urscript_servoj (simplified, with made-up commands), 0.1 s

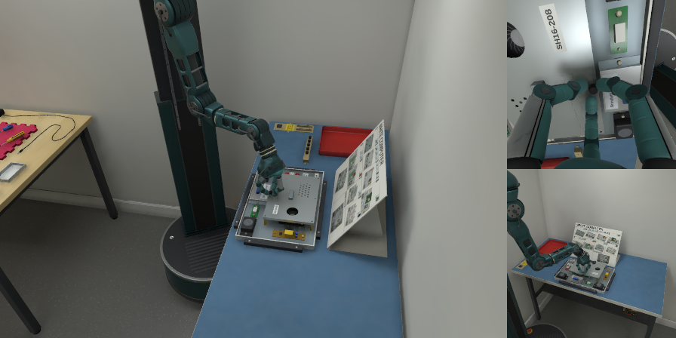R joints -34 6 87 -11 -54 -164, 424 210 71, 0 -1 -100, -93 -36 0, 18, tips 0 -15 152, 14 8 153, -18 10 152. Torso joints 825. Base. Camera 1477 -145 1043, -76 21 -62, 30 95 -5
servoj([-0.5884, 0.1047, 1.5177, -0.1840, -0.9467, -2.8643])
rq_move(223)
set_thumb([0.000, -0.015, 0.152])
set_index([0.014, 0.008, 0.153])
set_middle([-0.018, 0.010, 0.152])
set_torso([0.825])
set_base([0.000, 0.000, 0.0000])

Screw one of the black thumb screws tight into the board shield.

servoj([-0.5847, 0.1025, 1.5133, -0.1673, -0.9338, -2.8847])
rq_move(228)
set_thumb([0.000, -0.013, 0.151])
set_index([0.010, 0.006, 0.150])
set_middle([-0.014, 0.008, 0.151])
set_base([0.000, 0.000, -0.0006])
